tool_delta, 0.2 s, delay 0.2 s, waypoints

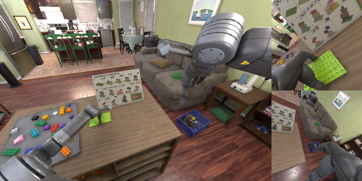R 187 235 316, 0 100 0, 43 0 90, 96, tips 15 -12 123, 21 106 124, 4 106 125, -13 107 122, -28 104 102. L -281 647 516, 0 100 0, 34 0 -94, 91, tips 15 6 125, 24 -100 126, 7 -99 125, -10 -43 56, -22 -42 51. Base. Camera 661, 0 59 81, 100 0 0

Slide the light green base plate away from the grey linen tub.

R499501500 L477500500500500496485t500484502i499505502m500508501r500500500l500500500 B500500500
